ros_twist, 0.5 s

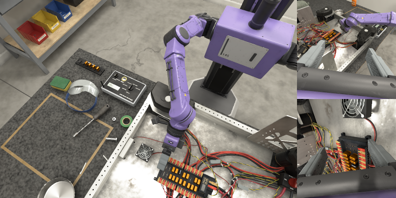R 775 -108 108, 69 5 -72, -72 -6 -69, 94. L 415 192 408, 61 -67 -41, -77 -61 -15, 94. Camera 905 -90 845, -40 -25 -88, -49 87 -2

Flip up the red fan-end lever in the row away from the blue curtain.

right_twist: {linear: {x: 0.011, y: 0.000, z: 0.026}, angular: {x: 0.00, y: 0.00, z: 0.00}}
right_gripper: {position: 0.094}
left_twist: {linear: {x: 0.000, y: 0.000, z: 0.000}, angular: {x: 0.00, y: 0.00, z: 0.00}}
left_gripper: {position: 0.094}
